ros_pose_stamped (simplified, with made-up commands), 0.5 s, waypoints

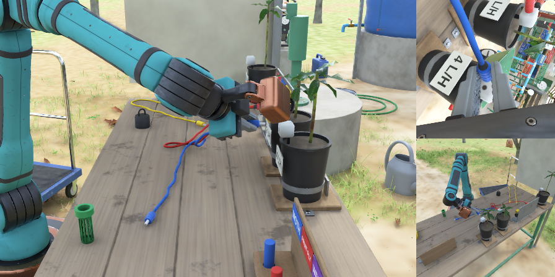R 721 -309 183, 58 63 -51, 1 62 79, 14. Camera 613 -1231 495, 2 94 -35, 100 -2 -1
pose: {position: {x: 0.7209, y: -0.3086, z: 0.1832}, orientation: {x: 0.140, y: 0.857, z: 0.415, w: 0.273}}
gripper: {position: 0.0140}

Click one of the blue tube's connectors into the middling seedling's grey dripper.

pose: {position: {x: 0.7440, y: -0.3143, z: 0.1722}, orientation: {x: 0.137, y: 0.857, z: 0.416, w: 0.271}}
gripper: {position: 0.0000}
